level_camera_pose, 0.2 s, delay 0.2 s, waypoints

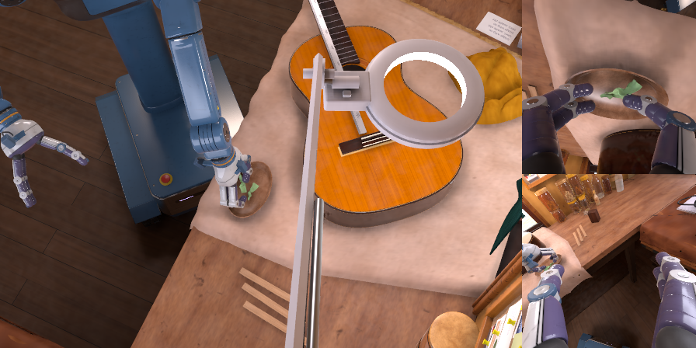R -555 1270 586, 56 50 -66, -82 23 -52, 126, tips 0 -75 146, 12 74 147, -12 74 147. L -159 1440 619, 20 97 -13, 29 7 95, 36, tips 0 26 130, 12 -28 135, -12 -25 131. Camera 1468, -7 91 42, 100 8 0
R361817397556550434418523448126t500500500i500500500m500500500 L460860405520597487529507595036t500500500i500500500m500500500

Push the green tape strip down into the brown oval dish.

R361818396557550434418524447126 L461863405510599487538509592040t500502499i500501496m500498500
